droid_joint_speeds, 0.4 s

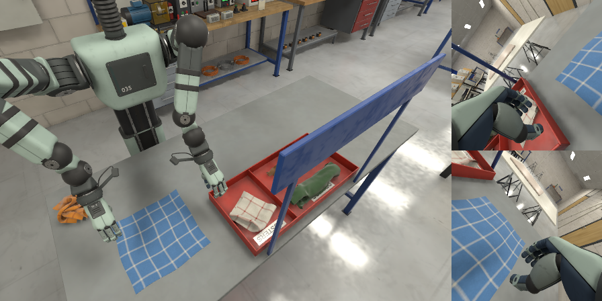R joints 128 34 11 123 15 31 -25, 470 -259 110, 0 0 -100, 100 -1 0, 34, tips 13 16 104, 18 63 105, 4 62 106, -10 63 102. L joints 122 -12 26 104 31 16 23, 524 55 110, 0 0 -100, -100 -9 0, 34, tips 12 -16 104, 18 -63 105, 3 -62 106, -10 -63 102. Torso joints 835. Base. Camera 922 -155 770, -58 39 -72, 57 82 -1

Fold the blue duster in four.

[-0.17, -0.01, 0.02, -0.17, -0.09, -0.01, -0.07, 0.58, 0.000, 0.000, 0.000, 0.000, 0.000, 0.000, 0.000, 0.000, 0.000, 0.000, 0.000, 0.000, -0.27, -0.04, 0.37, -0.21, 0.38, 0.04, -0.09, 0.59, 0.000, 0.000, 0.000, 0.000, 0.000, 0.000, 0.000, 0.000, 0.000, 0.000, 0.000, 0.000, -0.001, 0.000, 0.000, 0.000]
